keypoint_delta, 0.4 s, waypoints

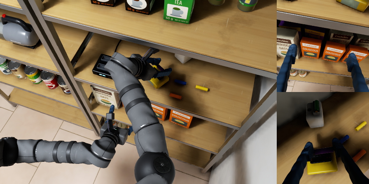R 59 797 558, 57 67 47, 63 0 -78, 47. L -88 945 425, 30 50 81, 94 0 -34, 124. Camera 1722, -4 87 49, 100 4 0

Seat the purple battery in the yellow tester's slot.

R498502501508500492495499507
